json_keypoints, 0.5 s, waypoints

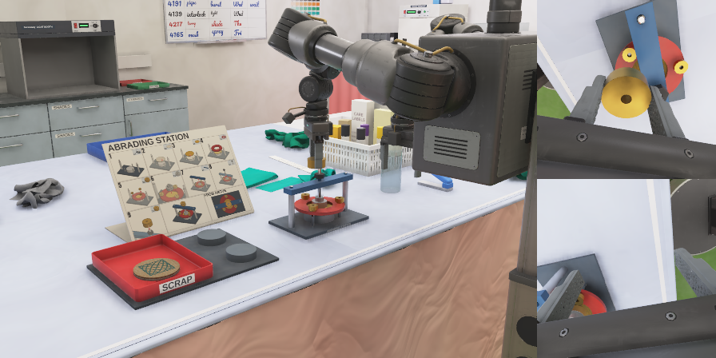R 409 -192 172, 0 0 -100, -100 7 0, 110. L 555 9 204, -1 0 -100, 83 -56 -1, 50. Base. Camera -500 1137 596, 72 -64 -28, -67 -74 -2
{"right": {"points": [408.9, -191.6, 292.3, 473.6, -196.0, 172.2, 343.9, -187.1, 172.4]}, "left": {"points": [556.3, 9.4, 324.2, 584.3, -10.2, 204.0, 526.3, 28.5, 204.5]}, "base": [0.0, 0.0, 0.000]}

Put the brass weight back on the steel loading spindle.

{"right": {"points": [409.2, -191.2, 292.0, 473.7, -196.6, 171.8, 344.1, -186.5, 172.2]}, "left": {"points": [589.1, -42.4, 313.7, 612.9, -58.0, 193.7, 566.0, -26.3, 193.6]}, "base": [0.5, 0.0, 0.000]}
